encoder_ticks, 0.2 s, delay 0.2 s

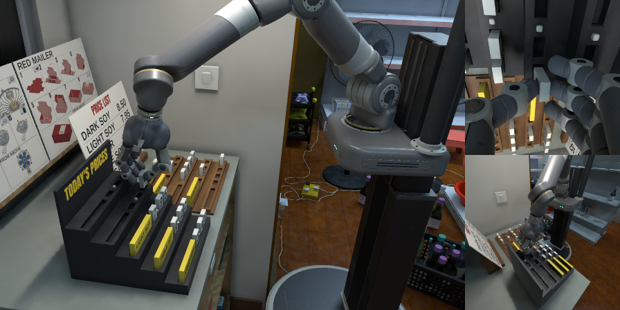R joints -27 42 -6 81 -26 60 20, 701 203 1022, 19 -15 -97, 97 -12 20, 9, tips 0 -16 176, 30 15 178, 0 17 178, -30 14 178. Torso joints 822. Base. Camera 478 1088 1541, -1 -89 -46, -100 -1 4
1744,2525,1977,2970,1747,2728,2275,9,0,-16,176,30,15,178,0,17,178,-30,14,178,822,0,0,2048

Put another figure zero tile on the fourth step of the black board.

1742,2532,1977,2972,1749,2718,2282,0,0,-14,175,30,15,178,0,14,177,-30,14,178,822,0,0,2048
